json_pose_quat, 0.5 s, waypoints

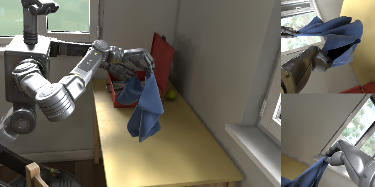R 525 -274 417, 67 -2 -74, 74 -2 67, 0, tips 14 39 125, 22 49 125, 3 49 126, -12 47 122, -28 48 110. L 494 -67 280, 81 31 -49, -36 93 -1, 0, tips 15 -41 125, 24 -48 125, 5 -48 126, -13 -47 122, -28 -49 109. Base. Camera 225 -1331 818, 22 88 -43, 97 -21 8
{"right": {"position": [0.525, -0.274, 0.417], "rotation": [0.257, 0.668, 0.651, 0.251], "gripper": 0.000, "thumb": [0.014, 0.039, 0.125], "index": [0.022, 0.049, 0.125], "middle": [0.003, 0.049, 0.126], "ring": [-0.012, 0.047, 0.122], "little": [-0.028, 0.048, 0.110]}, "left": {"position": [0.494, -0.067, 0.280], "rotation": [0.496, -0.161, 0.849, 0.091], "gripper": 0.000, "thumb": [0.015, -0.041, 0.125], "index": [0.024, -0.048, 0.125], "middle": [0.005, -0.048, 0.126], "ring": [-0.013, -0.047, 0.122], "little": [-0.028, -0.049, 0.109]}, "base": [0.000, 0.000, 0.000]}

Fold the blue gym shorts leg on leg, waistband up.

{"right": {"position": [0.516, -0.294, 0.387], "rotation": [0.244, 0.637, 0.682, 0.263], "thumb": [0.018, 0.068, 0.113], "index": [0.019, 0.033, 0.118], "middle": [0.004, 0.041, 0.122]}, "left": {"position": [0.504, -0.056, 0.319], "rotation": [0.429, -0.265, 0.862, 0.055], "thumb": [0.018, -0.068, 0.113], "index": [0.019, -0.033, 0.118], "middle": [0.005, -0.040, 0.122], "ring": [-0.013, -0.048, 0.122]}}
